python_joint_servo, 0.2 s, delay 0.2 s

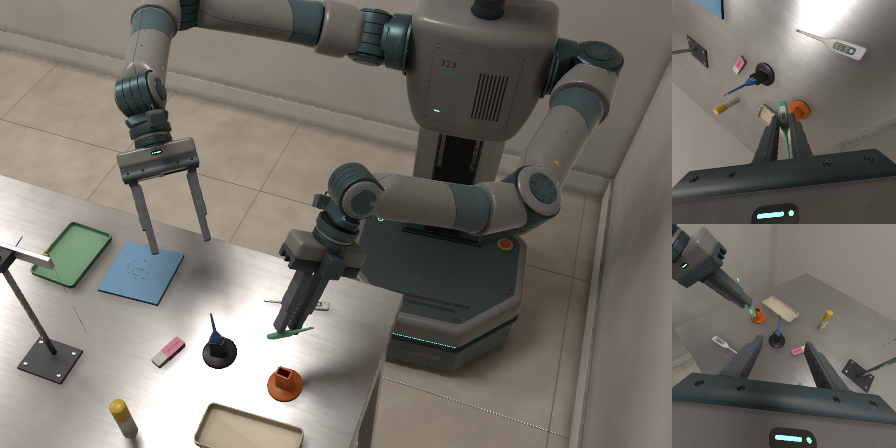R joints -45 112 52 93 -57 42 -23, 716 -429 180, 66 46 -59, 57 -82 0, 77. L joints 89 -11 -62 57 -127 82 -82, 788 -218 115, 51 -29 -81, -45 71 -54, 18. Torso joints 533. Camera 1351 -3 1081, -63 -15 -76, -25 97 1
right.servo_j([-0.793, 1.948, 0.899, 1.625, -0.991, 0.728, -0.402])
right.gripper.move(0.077)
left.servo_j([1.553, -0.192, -1.082, 0.990, -2.216, 1.431, -1.424])
left.gripper.move(0.018)
torso.move(0.533)

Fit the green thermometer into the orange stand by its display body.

right.servo_j([-0.793, 1.948, 0.898, 1.626, -0.992, 0.726, -0.402])
left.servo_j([1.596, -0.213, -1.193, 0.983, -2.301, 1.420, -1.654])
left.gripper.move(0.000)
torso.move(0.534)
